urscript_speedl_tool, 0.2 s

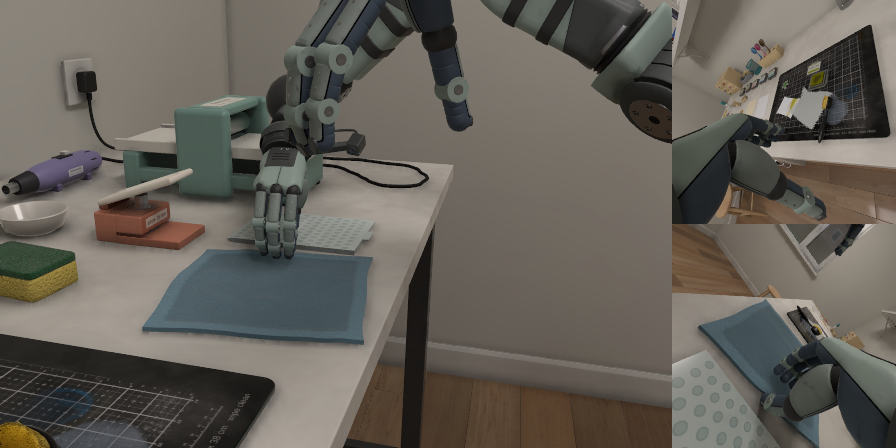R -54 258 682, -1 97 -24, -10 -24 -97, 25, tips 13 20 104, 18 58 105, 3 58 106, -11 58 103. L 27 55 335, 0 100 0, 87 0 49, 81, tips 13 10 103, 18 -89 104, 3 -89 105, -11 -90 102. Camera 275, 0 32 95, 100 -1 0

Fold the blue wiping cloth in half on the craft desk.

speedl(in_tool([-0.001, -0.002, 0.011, 0.68, -0.05, -0.01]), a=5) # right
rq_move(182) # right
set_thumb([0.000, 0.011, 0.000]) # right
set_index([0.000, -0.005, 0.000]) # right
set_middle([0.000, -0.005, 0.000]) # right
set_ring([0.000, -0.005, 0.000]) # right
speedl(in_tool([0.002, 0.001, 0.000, 0.00, 0.00, 0.00]), a=5) # left
rq_move(0) # left
set_thumb([0.000, 0.000, 0.000]) # left
set_index([0.000, 0.000, 0.000]) # left
set_middle([0.000, 0.000, 0.000]) # left
set_ring([0.000, 0.000, 0.000]) # left
